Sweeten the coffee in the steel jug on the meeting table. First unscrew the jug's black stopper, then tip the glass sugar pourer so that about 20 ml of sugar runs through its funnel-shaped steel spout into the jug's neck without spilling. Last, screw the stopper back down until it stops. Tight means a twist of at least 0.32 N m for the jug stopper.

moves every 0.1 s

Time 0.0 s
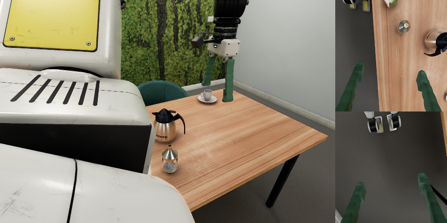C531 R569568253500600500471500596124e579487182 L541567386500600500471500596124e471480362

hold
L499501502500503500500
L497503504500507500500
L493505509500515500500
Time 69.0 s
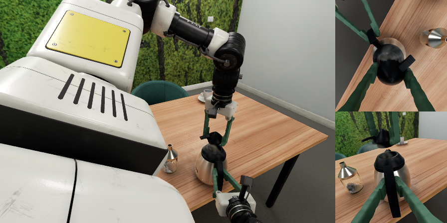C531 R547635362497524597600500503013e568600213 L547616383500600501423500564059e480504379

L502511488
L501510495
L500507498
L500503499
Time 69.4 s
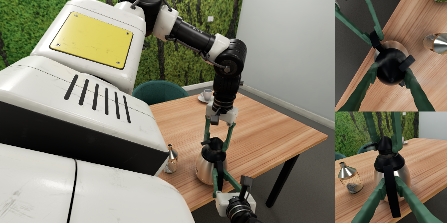C531 R547635362497524597600500504013e568600213 L547620381500600500422500562059e482506380

L500501500500499500500
hold
hold
hold
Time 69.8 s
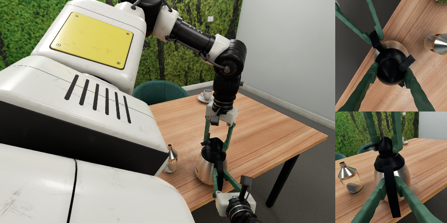C531 R547635362497524597600500504013e568600213 L547620381500600500421500562059e482506380

hold
hold
hold
hold
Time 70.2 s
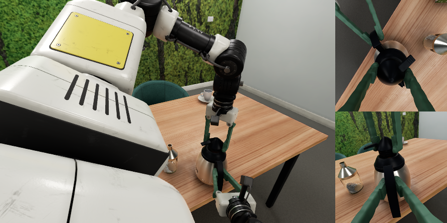C531 R547635362497524597600500504013e568600213 L547620381500600500421500562059e482506380

hold
hold
hold
hold
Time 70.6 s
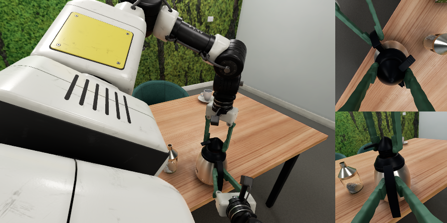C531 R547635362497524597600500504013e568600213 L547620381500600500421500562059e482506380

hold
hold
hold
hold
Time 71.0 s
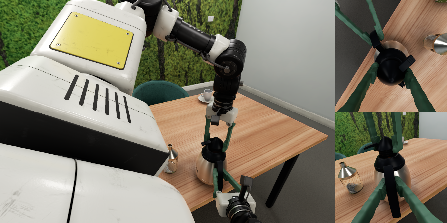C531 R547635362497524597600500504013e568600213 L547620381500600500421500562059e482506380

hold
hold
hold
hold
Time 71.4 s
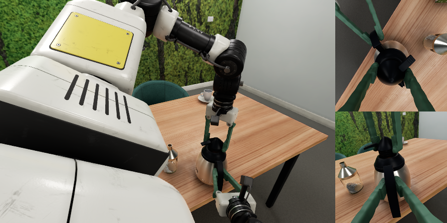C531 R547635362497524597600500504013e568600213 L547620381500600500421500562059e482506380

hold
hold
hold
hold
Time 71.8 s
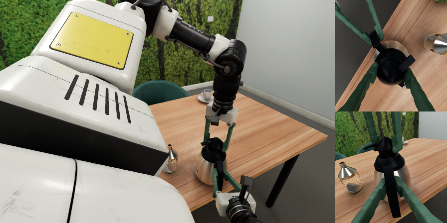C531 R547635362497524597600500504013e568600213 L547620381500600500421500562059e482506380

hold
hold
hold
hold
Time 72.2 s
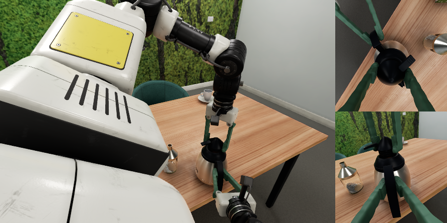C531 R547635362497524597600500504013e568600213 L547620381500600500421500562059e482506380

hold
hold
hold
hold
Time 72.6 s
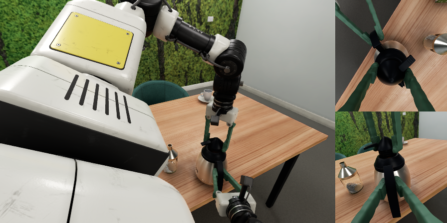C531 R547635362497524597600500504013e568600213 L547620381500600500421500562059e482506380

hold
hold
hold
hold
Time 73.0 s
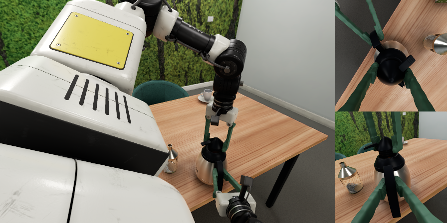C531 R547635362497524597600500504013e568600213 L547620381500600500421500562059e482506380

hold
hold
hold
hold
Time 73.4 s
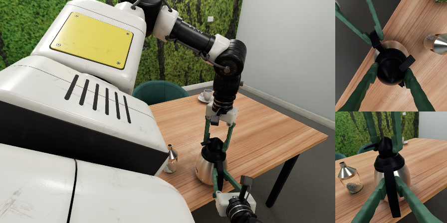C531 R547635362497524597600500504013e568600213 L547620381500600500421500562059e482506380

hold
hold
hold
hold
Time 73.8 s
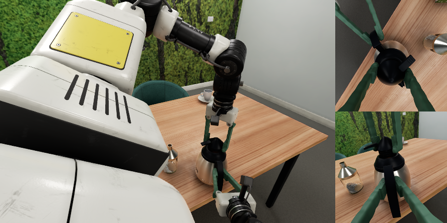C531 R547635362497524597600500504013e568600213 L547620381500600500421500562059e482506380

hold
hold
hold
hold
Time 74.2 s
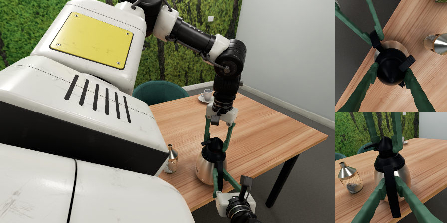C531 R547635362497524597600500504013e568600213 L547620381500600500421500562059e482506380

hold
hold
hold
hold
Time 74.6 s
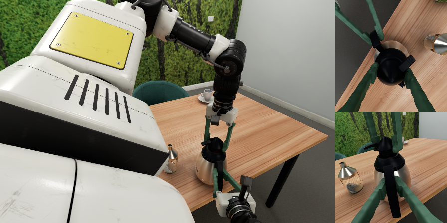C531 R547635362497524597600500504013e568600213 L547620381500600500421500562059e482506380

hold
hold
hold
L500500500
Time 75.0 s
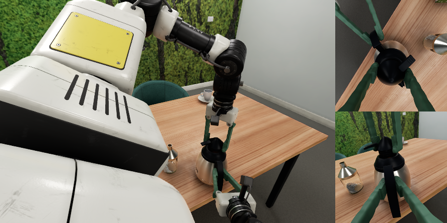C531 R547635362497524597600500504013e568600213 L547620381500600500421500562059e482506380

L500502500
L500503500500501500500
L500504500
L499505500
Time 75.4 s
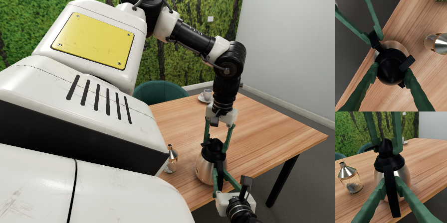C531 R547635362497524597600500504013e568600213 L547621381500600500422500562059e482507380

L499505500
L500504500
L501503500
hold
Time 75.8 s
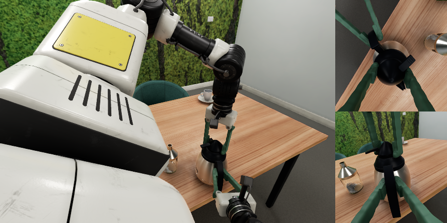C531 R547635362497524597600500504013e568600213 L547623381500600500422500562059e483508380

L500500500
hold
hold
hold
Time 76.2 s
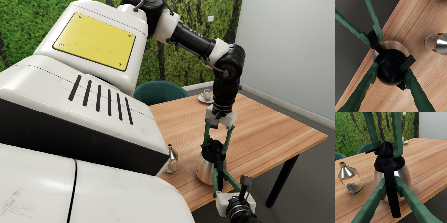C531 R547635362497524597600500504013e568600213 L547623381500600500422500562059e483508381

hold
hold
hold
hold
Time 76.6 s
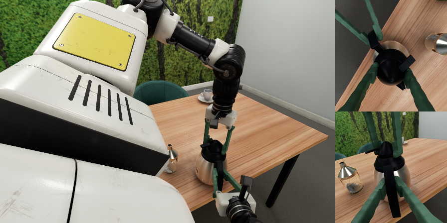C531 R547635362497524597600500504013e568600213 L547623381500600500422500562059e483508381

hold
hold
hold
hold
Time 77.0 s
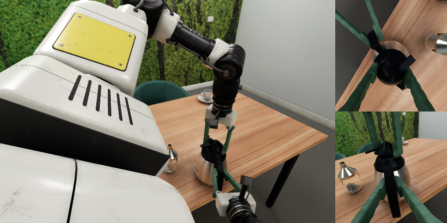C531 R547635362497524597600500504013e568600213 L547623381500600500422500562059e483508381

hold
hold
L500500500500500500510
hold
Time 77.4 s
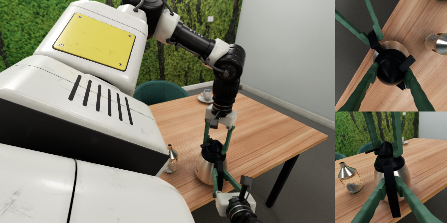C531 R547635362497524597600500504013e568600213 L547623381500600500422500562062e483508381

hold
hold
hold
L500497499
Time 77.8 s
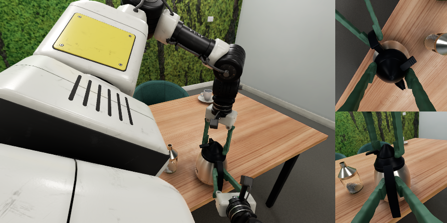C531 R547635362497524597600500504012e568600213 L547623381500600500422500562069e483508380

L500494499500500500483
hold
hold
hold
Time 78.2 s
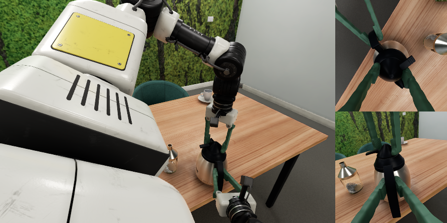C531 R548635362497524597600500503012e568600213 L547621381500600500422500562053e482507380

L500500500500500500494
L500502500
L500504500500501500500
L500506500500509500500
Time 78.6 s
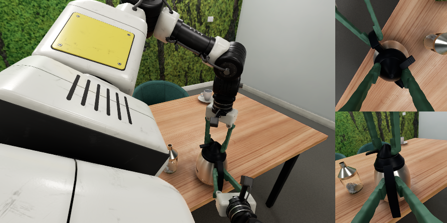C531 R548635362497524597600500503012e568600213 L547621381500600500423500564050e483507380

L500508500500519500500
L500508500500532500500e505494496
L500508500500542500500e506493495
L500508500500547500500
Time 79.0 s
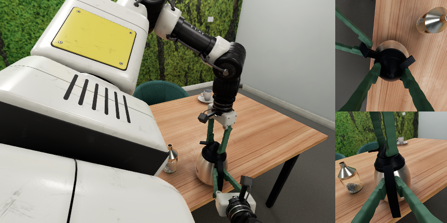C531 R548635362497524597600500503012e568600214 L547621381501600501463500593050e484504379

L499508501500549501500
L499508501500549501500
L499508501500548501500
L499508501500548500500
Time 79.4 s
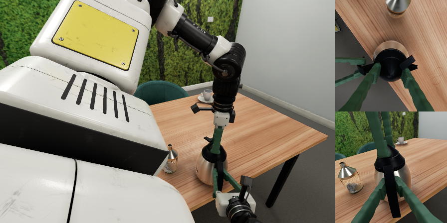C531 R548635362497524597600500503012e568600214 L547621381501600500533500594050e485501377

L499508501500549500500
L499508501500549501500
L499508501501548501500e511492492
L499508501501548500500e511492492
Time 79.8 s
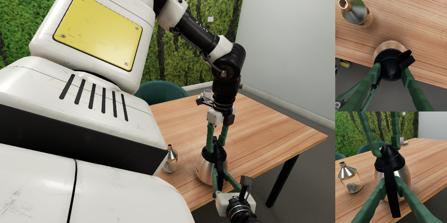C531 R548635362497524597600500503012e568600214 L547622381500600500587499550050e488497374

L499508501500549500500
L499508501500549500500
L499508501500548500500
L499509500500548500500
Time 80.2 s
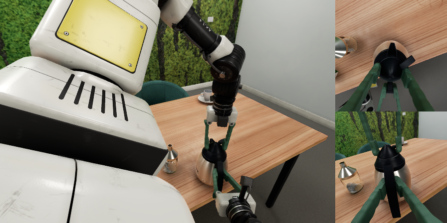C531 R548635362497524597600500503012e568600214 L547622381501600500598499482050e491493370

L499509500500549500490
L499510500500549500490
L499512500500548500490e515497491
L499514500500548500500
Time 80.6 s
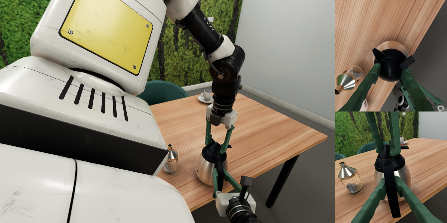C531 R548635362497524597600500503012e568600214 L547622381501600500562500422049e495490366

L499516500500549501500
L499518501500549501500
L499520501500548501500
L499521501500545501500e507511506
